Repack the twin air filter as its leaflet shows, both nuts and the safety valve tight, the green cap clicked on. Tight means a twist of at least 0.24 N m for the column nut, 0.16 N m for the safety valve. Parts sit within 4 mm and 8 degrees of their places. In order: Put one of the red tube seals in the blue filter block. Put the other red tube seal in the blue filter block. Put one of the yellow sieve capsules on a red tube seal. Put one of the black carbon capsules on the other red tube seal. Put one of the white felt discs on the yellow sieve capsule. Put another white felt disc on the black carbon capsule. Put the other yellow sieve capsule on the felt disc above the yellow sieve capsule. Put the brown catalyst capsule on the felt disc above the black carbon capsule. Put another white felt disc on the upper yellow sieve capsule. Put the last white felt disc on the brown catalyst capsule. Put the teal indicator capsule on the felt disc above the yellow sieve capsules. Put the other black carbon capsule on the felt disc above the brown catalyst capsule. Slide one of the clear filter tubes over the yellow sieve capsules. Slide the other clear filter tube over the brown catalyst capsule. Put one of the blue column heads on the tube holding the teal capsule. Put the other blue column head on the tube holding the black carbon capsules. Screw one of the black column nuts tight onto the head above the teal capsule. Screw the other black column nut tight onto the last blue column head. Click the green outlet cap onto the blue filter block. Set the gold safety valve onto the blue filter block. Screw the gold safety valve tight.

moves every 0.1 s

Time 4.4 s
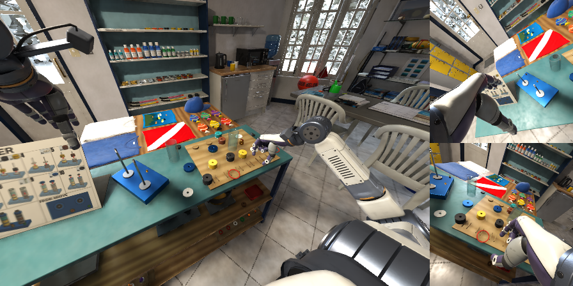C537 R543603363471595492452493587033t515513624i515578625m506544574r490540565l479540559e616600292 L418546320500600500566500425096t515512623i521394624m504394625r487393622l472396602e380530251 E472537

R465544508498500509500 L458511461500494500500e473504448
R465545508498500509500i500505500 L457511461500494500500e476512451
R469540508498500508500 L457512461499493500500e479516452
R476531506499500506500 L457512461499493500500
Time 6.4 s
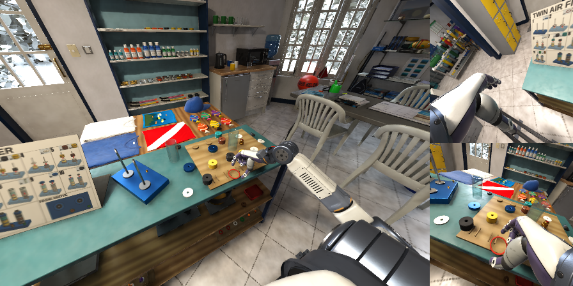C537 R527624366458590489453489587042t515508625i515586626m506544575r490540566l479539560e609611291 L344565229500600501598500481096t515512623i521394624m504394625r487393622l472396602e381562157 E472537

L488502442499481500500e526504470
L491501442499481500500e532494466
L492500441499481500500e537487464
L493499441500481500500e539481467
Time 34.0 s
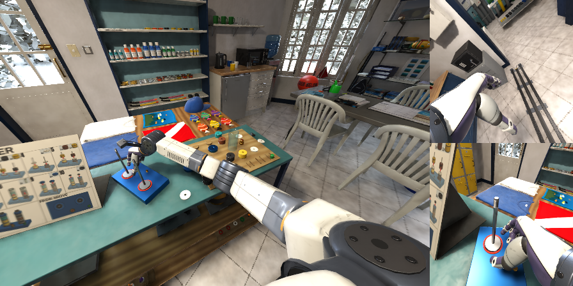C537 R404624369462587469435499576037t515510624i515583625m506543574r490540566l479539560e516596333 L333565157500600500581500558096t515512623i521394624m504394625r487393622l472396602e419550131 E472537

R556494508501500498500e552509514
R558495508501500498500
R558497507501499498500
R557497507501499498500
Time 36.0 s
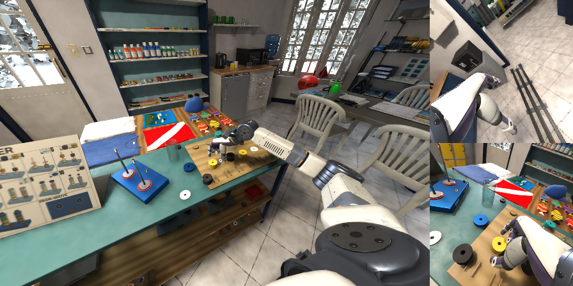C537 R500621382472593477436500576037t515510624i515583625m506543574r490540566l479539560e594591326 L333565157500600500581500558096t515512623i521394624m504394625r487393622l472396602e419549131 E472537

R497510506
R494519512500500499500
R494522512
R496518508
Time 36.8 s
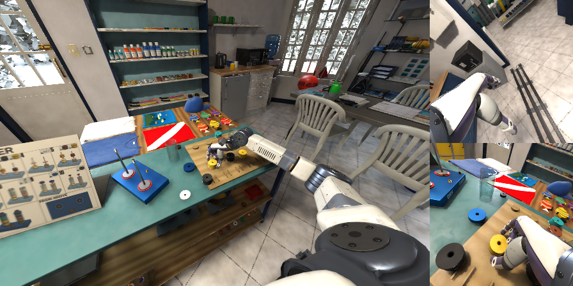C537 R498632387473594477435500576037t515510624i515583625m506543574r490540566l479539560e590596327 L333565157500600500581500558096t515512623i521394624m504394625r487393622l472396602e419549131 E472537

hold
hold
hold
Rt500512500i500488500
hold
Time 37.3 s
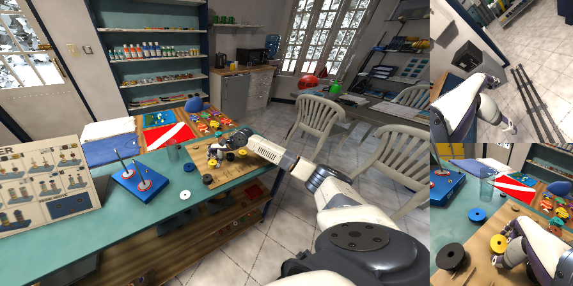C537 R498632387473594477435500576033t515513624i515580625m506543574r490540566l479539560e590596327 L333565157500600500581500558096t515512623i521394624m504394625r487393622l472396602e419549131 E472537

Rt500511500i500490500
Rt500499500i500498500
Rt500505499i501493499m500500498r500500498l500500499
Rt501511498i502487498m500500497r500500497l501500497
Rt501514497i502486497m500500497r500500497
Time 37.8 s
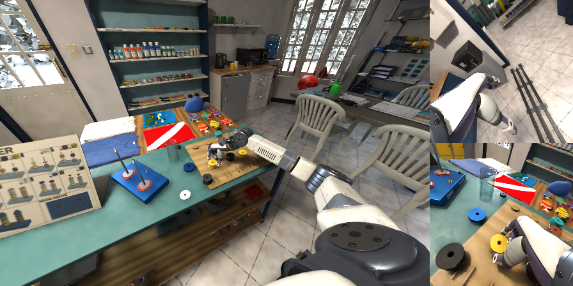C537 R498632387473594477435500576025t515518624i515574626m506543572r490540564l479539558e590596327 L333565157500600500581500558096t515512623i521394624m504394625r487393622l472396602e419549131 E472537

Rt501516497i502484497m500500497r500500497l501500497
Rm500500497r500500497
Ri501485497m500500497r500500497l500500498
R498493500m500500497r500500497l500500498
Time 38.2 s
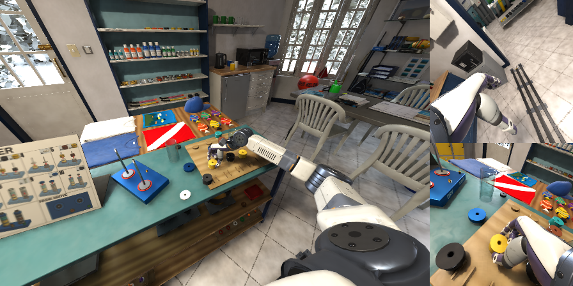C537 R498632387473594477435500576025t515518624i515573626m506544568r490540560l479539555e590596327 L333565157500600500581500558096t515512623i521394624m504394625r487393622l472396602e419549131 E472537

R495482498
R486471494m500500497r500501497l500501498
R475466488
R463464483499500500500
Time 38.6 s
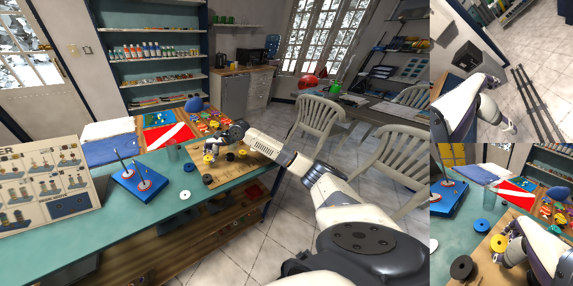C537 R490620383473594477435500576025t515518624i515573625m506544565r490541557l479540553e587594330 L333565157500600500581500558096t515512623i521394624m504394625r487393622l472396602e419549131 E472537

R456466480m500501498r499501499l500501498
R454468479e467495518
R454469479499499499500e464493518
R454469479m500501499r500502499l500501500
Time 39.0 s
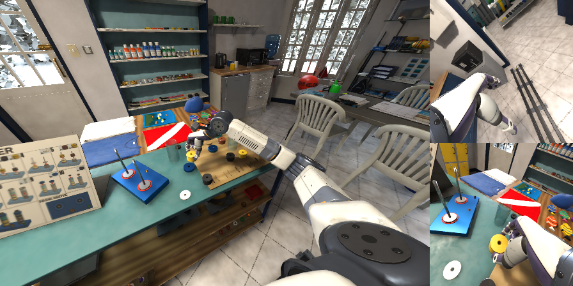C537 R472607375474593476435502576025t515518624i515573625m506545563r490542557l478541551e574593337 L333565157500600500581500558096t515512623i521394624m504394625r487393622l472396602e419549131 E472537

R453469478499500500500
R453469478
R454470478499500500500
R453470478
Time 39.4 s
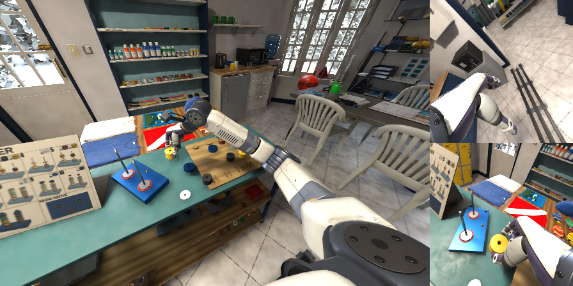C537 R453595366474593475435503576026t515518624i515573625m506545562r490543556l478542551e556589342 L333565157500600500581500558096t515512623i521394624m504394625r487393622l472396602e419549131 E472537

R452472478
R451477478
R450482477499500500500
R455488479
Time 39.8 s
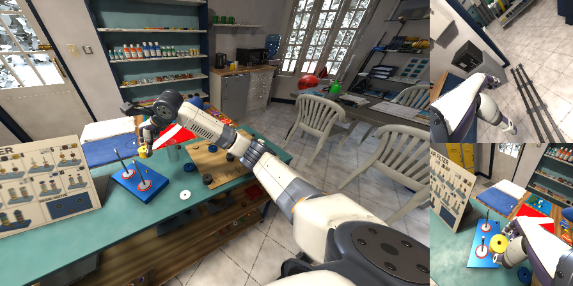C537 R433586356474593474435504576026t515518624i515573625m506545562r490543556l478542551e535583344 L333565157500600500581500558096t515512623i521394624m504394625r487393622l472396602e419549131 E472537

R463494482e467489497
R476499489
R489500495
hold
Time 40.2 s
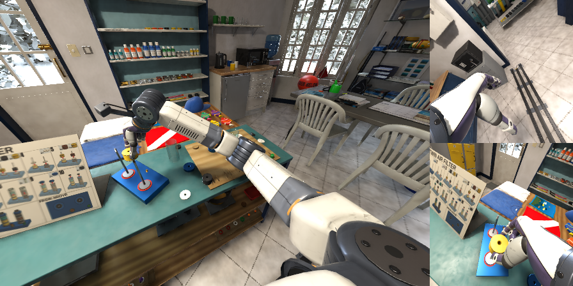C537 R424585352474593474435504576026t515518624i515573625m506545562r490543556l478542551e526580343 L333565157500600500581500558096t515512623i521394624m504394625r487393622l472396602e419549131 E472537

hold
hold
R501504499
R502509499
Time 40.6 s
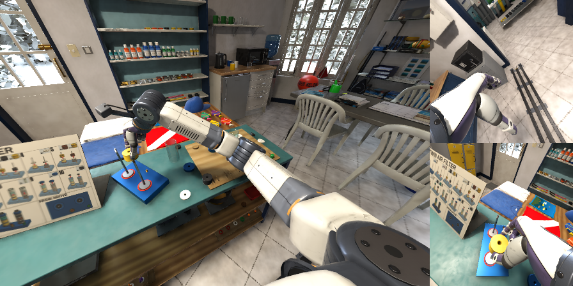C537 R424585352474593474435503576026t515518624i515573625m506545562r490543556l478542551e526580343 L333565157500600500581500558096t515512623i521394624m504394625r487393622l472396602e419549131 E472537

R502514499
R501518500
R500526500
R500535499
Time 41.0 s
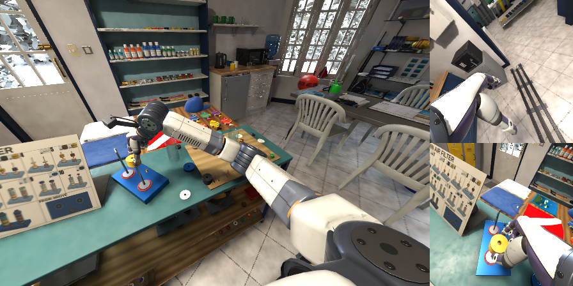C537 R425593352474593474435503576026t515518624i515573625m506545562r490543556l478542551e528585342 L333565157500600500581500558096t515512623i521394624m504394625r487393622l472396602e419549131 E472537

R500540499
R500541500
R501540500
R501539500
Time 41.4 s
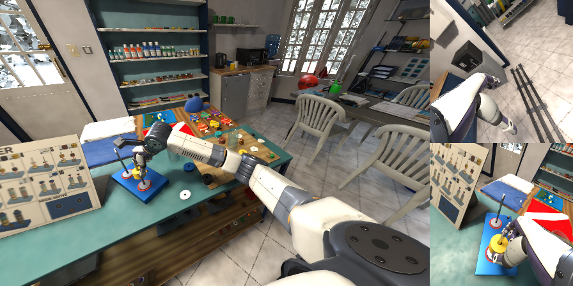C537 R425611352474593474435503576025t515519624i515573625m506545562r490543556l478542551e531594339 L333565157500600500581500558096t515512623i521394624m504394625r487393622l472396602e419549131 E472537

R500535500
R500531500e505511495
R500522500
R501514500
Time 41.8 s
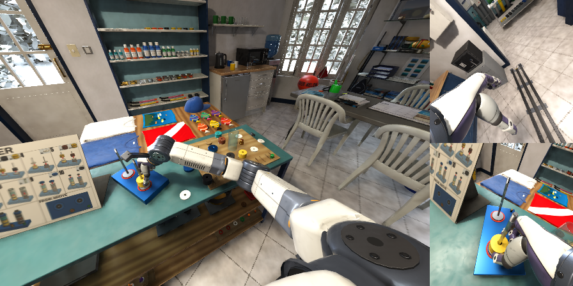C537 R424622352474593474435503576026t515519624i515573625m506545562r490543556l478542551e533599337 L333565157500600500581500558096t515512623i521394624m504394625r487393622l472396602e419549131 E472537

hold
R500502499
hold
hold
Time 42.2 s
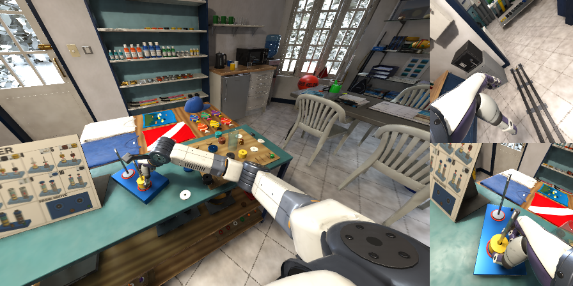C537 R425624352474593474435503576025t515519624i515573625m506545562r490543556l478542551e533600336 L333565157500600500581500558096t515512623i521394624m504394625r487393622l472396602e419549131 E472537

hold
Rt501507499i501492499
R500500500t500499500i500499500
Rt500498500i500502500
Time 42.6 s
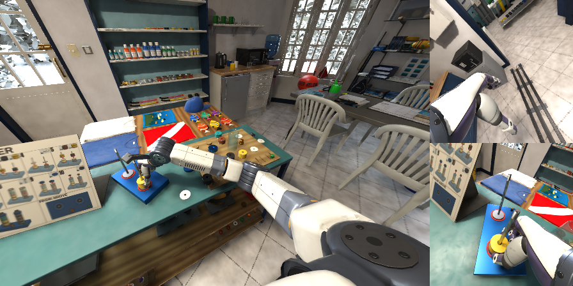C537 R424624352474593474435503576027t515517624i515574626m506545562r490543556l478542551e533600336 L333565157500600500581500558096t515512623i521394624m504394625r487393622l472396602e419549131 E472537

Rt500496500i500504500
Rt500492500i500509500m500499503r500499502l500499501
Rt500494500m500499506r500498505l501498505
R500500500t500497500i500504500r500499504l500499503
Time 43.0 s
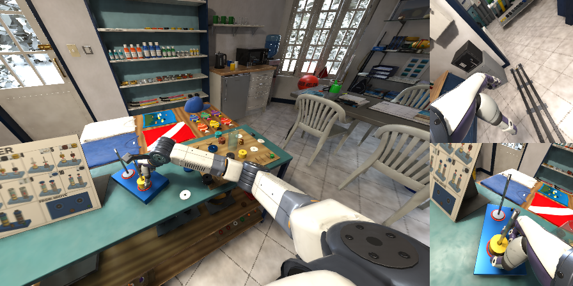C537 R424624352474593474435503576038t515511624i515583626m506544567r490542559l478540554e533600336 L333565157500600500581500558096t515512623i521394624m504394625r487393622l472396602e419549131 E472537

Rm500500506r500497504l501499505
R501495500m500500505r500498504l501499504
R502486500m500499505
R509482501r500500502l500500502
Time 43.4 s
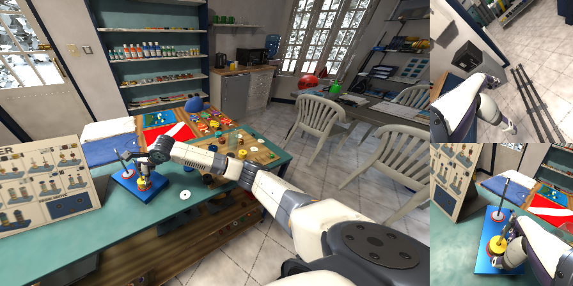C537 R425620352474593474435503576038t515510624i515583626m506544573r490540564l479539558e533599337 L333565157500600500581500558096t515512623i521394624m504394625r487393622l472396602e419549131 E472537

R522485503500500501500r500500502l500500501
R537492504
R549498505499500502500r500501501
R555503505498500502500
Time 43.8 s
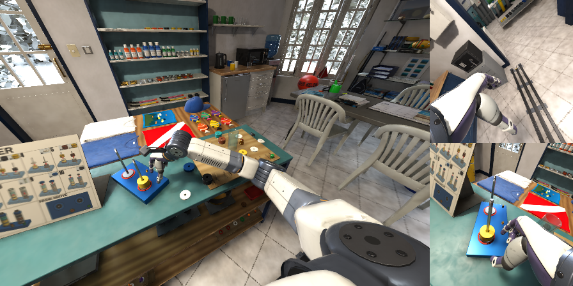C537 R441618354472592473435502576037t515511624i515583626m506543574r490540566l479539559e546600338 L333565157500600500582500558096t515512623i521394624m504394625r487393622l472396602e419549131 E472537

R557504506498500502500
R557503506498500502500e561496492
R556503505498500502500
R557503505499500503500
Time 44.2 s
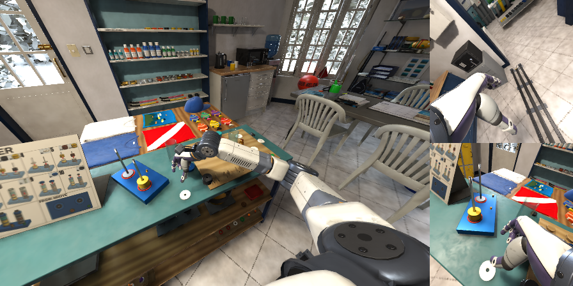C537 R464619356469591472436502576037t515511624i515583626m506543574r490540566l479539559e571599334 L333565157500600500582500558096t515512623i521394624m504394625r487393622l472396602e419550131 E472537

R558503506499500503500
R557503506498499502500
R556503506498499502500
R548503505499500502500
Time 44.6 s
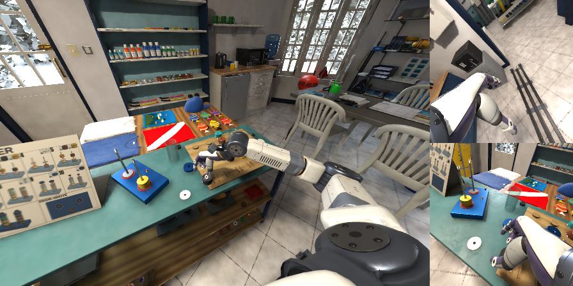C537 R484620358466589470435501576037t515511624i515583626m506543574r490540566l479539559e594592326 L333565157500600500581500558096t515512623i521394624m504394625r487393622l472396602e419550131 E472537

R537502504
R522501502499500501500
R509501501
R502501501
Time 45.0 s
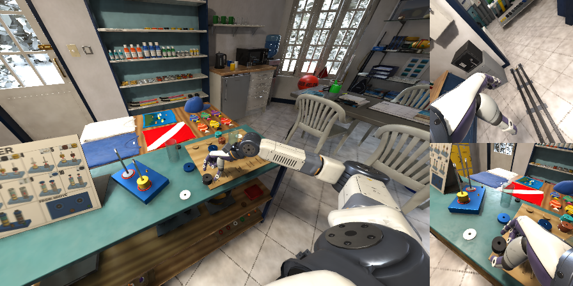C537 R495620359464588470435500576037t515511624i515583626m506543574r490540566l479539559e604586321 L333565157500600500581500558096t515512623i521394624m504394625r487393622l472396602e419550131 E472537

hold
hold
R495510505
R491519510
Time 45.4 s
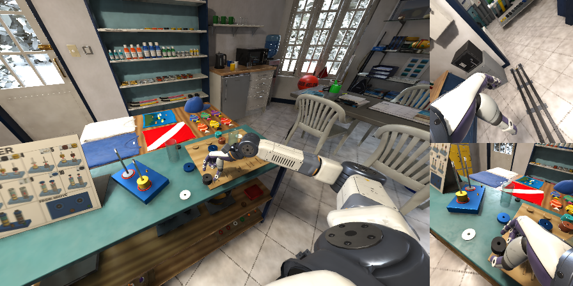C537 R494623360464588470435500576037t515511624i515583626m506543574r490540566l479539559e603587321 L333565157500600500581500558096t515512623i521394624m504394625r487393622l472396602e419549131 E472537

R491522510
R494519506
R497516503
R499514501
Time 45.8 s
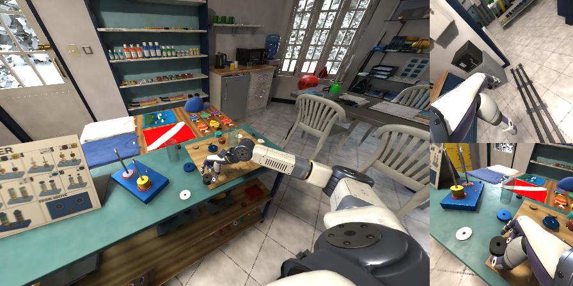C537 R492630362464588469435500576037t515511624i515583626m506543574r490540566l479539559e599592322 L333565157500600500581500558096t515512623i521394624m504394625r487393622l472396602e419549131 E472537

R500509500
hold
hold
hold
Rt500512500i500489500
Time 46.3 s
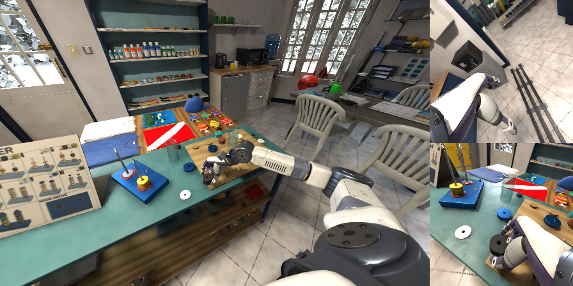C537 R492632363464588470435500576037t515511624i515583626m506543574r490540566l479539559e599593321 L333565157500600500581500558096t515512623i521394624m504394625r487393622l472396602e419549131 E472537

hold
Rt500511500i500489499
Rt500502500i500496499
Rt500507499i501490498m500500498r500500498l500500498
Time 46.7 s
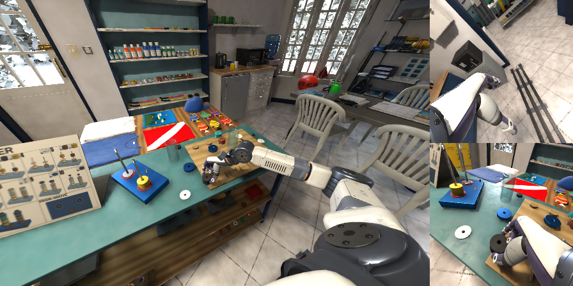C537 R492632363464588470435500576026t515518625i515575626m506543574r490540566l479539559e599593321 L333565157500600500581500558096t515512623i521394624m504394625r487393622l472396602e419549131 E472537

Rt501513497i502485497m500500497r500500497l501500497
Ri502487497m500500497r500500497
Rt501516497i502485497m500500497r500500497l501501498
Rm500500497r500500497l500500498
Rm500500497r500500497l500500498
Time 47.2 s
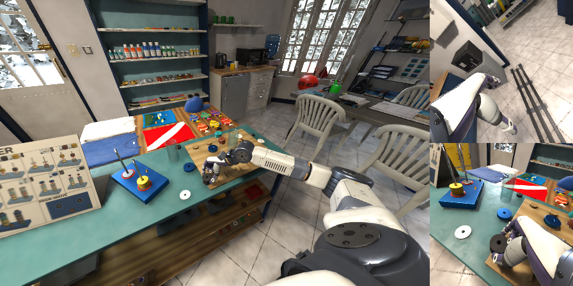C537 R492632363464588470435500576025t515518624i515574625m506543569r490540561l479540555e599593321 L333565157500600500581500558096t515512623i521394624m504394625r487393622l472396602e419549131 E472537

R498494500
R494483501m500500497r500501497l500501498
R484472501
R470467502m500500497r500501498l500501498
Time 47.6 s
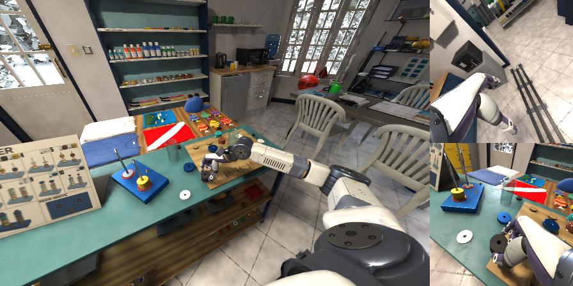C537 R489626363464588470435500576025t515519624i515574625m506543566r490541558l479541553e597593324 L333565157500600500581500558096t515512623i521394624m504394625r487393622l472396602e419549131 E472537

R459468503
R451470503499500499500m500501498r499501499l500501498e453504527
R449472503
R448473503
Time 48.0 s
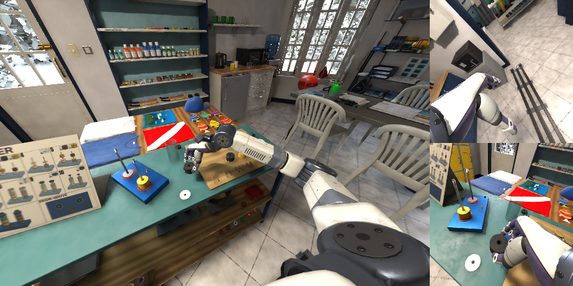C537 R471614364465588469435501576025t515519624i515574625m506544563r490542557l478542551e579595334 L333565157500600499581500558096t515512623i521394624m504394625r487393622l472396602e419549131 E472537

R448473503m500501499r500501499
R448473503
R448473503
R448473503
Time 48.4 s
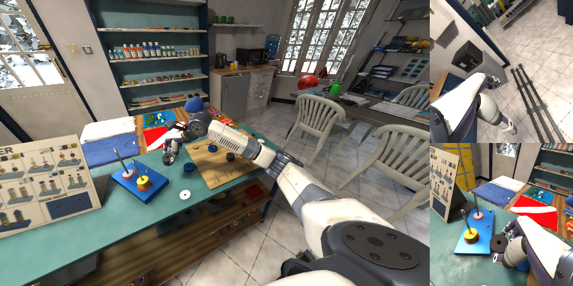C537 R452604365465588468435502576026t515519624i515574625m506545562r490543556l478542551e556592341 L333565157500600499581500558096t515512623i521394624m504394625r487393622l472396602e419549131 E472537

R449473503500500500500
R448473503
R447475503
R447477503500501500500
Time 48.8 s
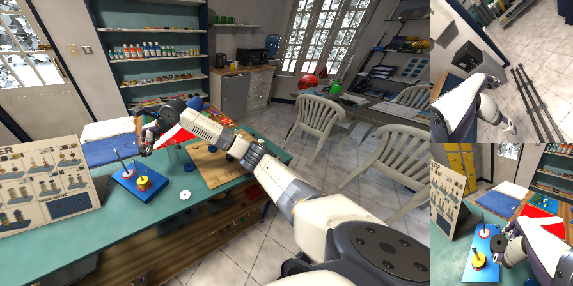C537 R430593366466588468435502576026t515519624i515574625m506545562r490543556l478542550e533584343 L333565157500600499581500558096t515512623i521394624m504394625r487393622l472396602e419549131 E472537

R446480503
R445485504
R450490503501500500500
R459496502
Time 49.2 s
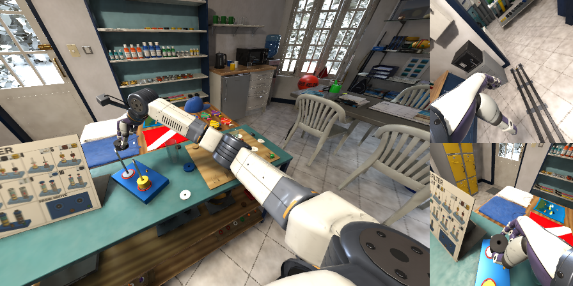C537 R406585367466588467435503576026t515519624i515574625m506545562r490543556l478542550e511573339 L333565157500600499581500558096t515512623i521394624m504394625r487393622l472396602e419549131 E472537

R474499502
R489501502
hold
hold
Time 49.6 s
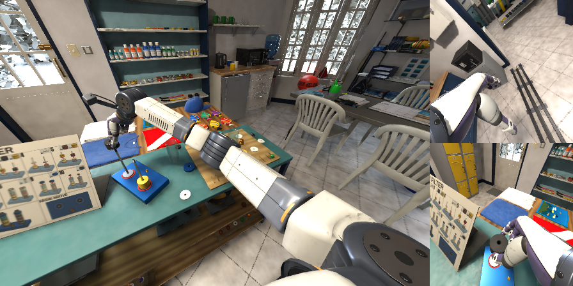C537 R399585368466588468435503576026t515519624i515574625m506545562r490543556l478542550e504570336 L333565157500600500581500558096t515512623i521394624m504394625r487393622l472396602e419549131 E472537

hold
R500505499
R501510498e505505502
R501514499e505506502
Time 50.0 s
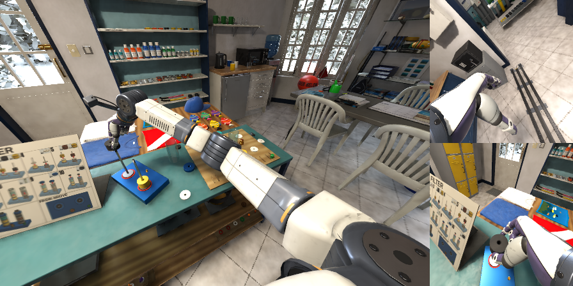C537 R399586368466588468435502576026t515519624i515574625m506545562r490543556l478542550e505571336 L333565157500600500581500558096t515512623i521394624m504394625r487393622l472396602e419549131 E472537

R501516500
R501525500
R500534500
R500541500
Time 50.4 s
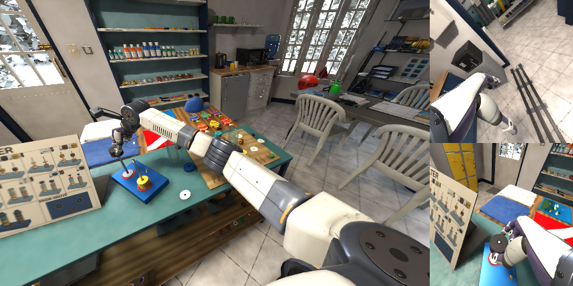C537 R399595368466588468435502576026t515519624i515574625m506545562r490543556l478542550e506577336 L333565157500600500581500558096t515512623i521394624m504394625r487393622l472396602e419549131 E472537

R500541500
R500541500
R500540500
R500537500
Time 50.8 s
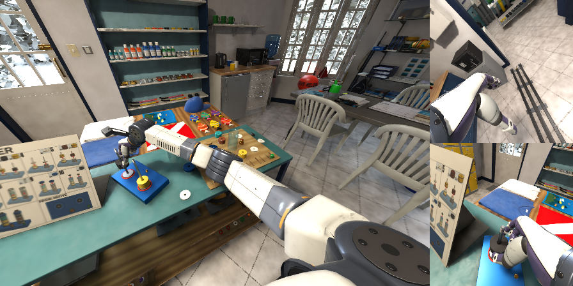C537 R399614368466588468435503576026t515519624i515574625m506545562r490543556l478542550e507585333 L333565157500600500581500558096t515512623i521394624m504394625r487393622l472396602e419549131 E472537

R500531500
R500522500
R500514500
R500507500
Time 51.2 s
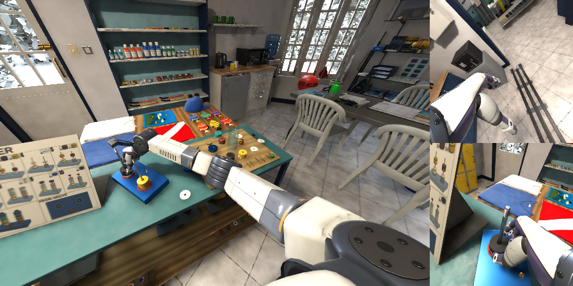C537 R399623368466588468435503576026t515519624i515574625m506545562r490543556l478542550e507590331 L333565157500600500581500558096t515512623i521394624m504394625r487393622l472396602e419549131 E472537

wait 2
Rt501512498i501489498
Rt500504500i500496500
Rt500499500i500501500
Rt500497500i500503500
Rt500495500i500505500
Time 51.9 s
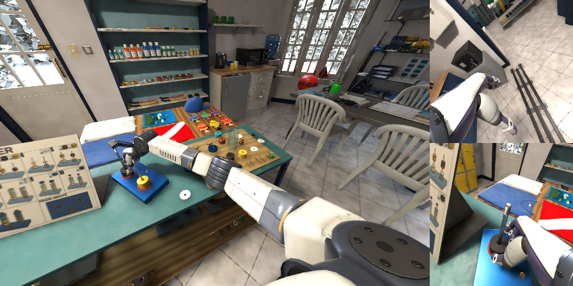C537 R399624368466588468435502576029t515517625i515576625m506545562r490543556l478542550e507590331 L333565157500600500581500558096t515512623i521394624m504394625r487393622l472396602e419549131 E472537

Rt500495500i500505500m500499505r500500503l500498504
Rt500497500m500498507r500499504l500499503
Rm500499508r500498507l501498505
R500499500m500500506r500499504l501499503
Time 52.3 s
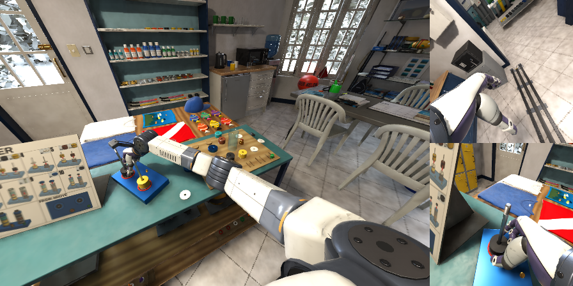C537 R399624368466588468435502576034t515512625i515581625m506543569r490541561l478540554e507590331 L333565157500600500581500558096t515512623i521394624m504394625r487393622l472396602e419549131 E472537

R501491500m500500504r500501503
R503482502m500500503r500500502l500500502e504490506
R510478508r500500502
R519481512l500500502
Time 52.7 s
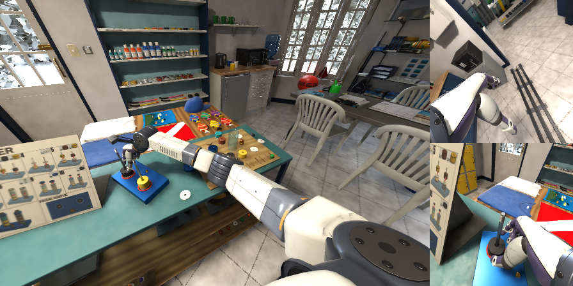C537 R401619369466589468435502576035t515512624i515581625m506543574r490541564l478539557e509588334 L333565157500600500581500558096t515512623i521394624m504394625r487393622l472396602e419550131 E472537

R533488507500500499500r500499501
R545496497501500498500r500499501l501500502
R550504485502500498500r500499501
R551507477502500498500
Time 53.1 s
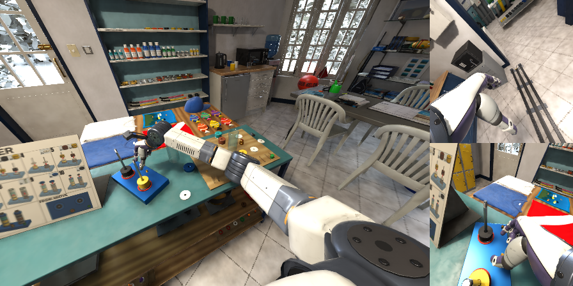C537 R415616370467589470436502576035t515512624i515581625m506544574r490540565l479539559e526592338 L333565157500600500582500558096t515512623i521394624m504394625r487393622l472396602e419550130 E472537

R550509473502499498500e554517503
R550509472502499497500e553512501
R550509472502499497500e551509498
R550509471502500497500e551508495
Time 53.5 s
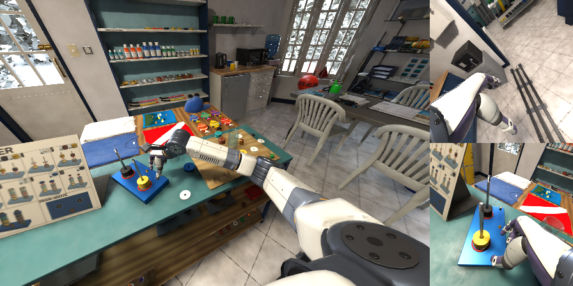C537 R435619359470592473436501576035t515512624i515581625m506544574r490540566l479539560e548598339 L333565157500600500581500558096t515512623i521394624m504394625r487393622l472396602e419550131 E472537

R550509472502500497500
R550509472502499497500
R550509473502499497500
R546508474502499498500
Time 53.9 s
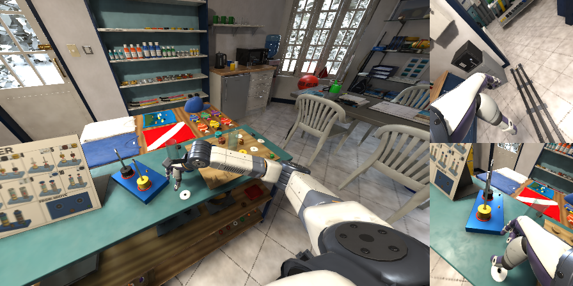C537 R458623347474594478436500576035t515512624i515581625m506544574r490540566l479539560e568600335 L333565157500600500582500558096t515512623i521394624m504394625r487393622l472396602e419550131 E472537

R537507479501500498500
R527505485
R513502493500500499500
R504501498
